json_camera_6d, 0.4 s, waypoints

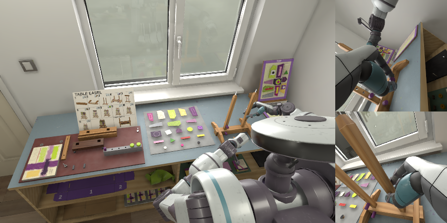R 563 21 1416, -81 53 25, -20 -66 73, 14, tips 22 41 153, 30 75 154, 5 76 154. L 477 199 1349, 16 17 97, -78 62 2, 1, tips 22 -42 153, 24 -72 155, 9 -55 79. Base. Camera 1112, 2 -75 -67
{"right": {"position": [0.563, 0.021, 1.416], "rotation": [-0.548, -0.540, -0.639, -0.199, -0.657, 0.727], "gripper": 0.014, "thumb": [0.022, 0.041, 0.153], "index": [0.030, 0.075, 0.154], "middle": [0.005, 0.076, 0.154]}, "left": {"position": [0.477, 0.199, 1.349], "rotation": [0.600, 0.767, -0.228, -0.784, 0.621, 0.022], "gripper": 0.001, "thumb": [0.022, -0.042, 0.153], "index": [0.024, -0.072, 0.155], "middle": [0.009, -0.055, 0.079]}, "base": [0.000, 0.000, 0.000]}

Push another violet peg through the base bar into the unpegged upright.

{"right": {"position": [0.563, 0.022, 1.417], "rotation": [-0.550, -0.539, -0.638, -0.196, -0.659, 0.726], "gripper": 0.000, "thumb": [0.024, 0.070, 0.142], "index": [0.030, 0.056, 0.147], "middle": [0.006, 0.067, 0.151]}, "left": {"position": [0.557, 0.196, 1.400], "rotation": [0.463, 0.885, -0.042, -0.879, 0.465, 0.103], "gripper": 0.000, "thumb": [0.024, -0.055, 0.149], "index": [0.026, -0.060, 0.150], "middle": [0.009, -0.055, 0.079]}, "base": [0.000, 0.001, 0.000]}
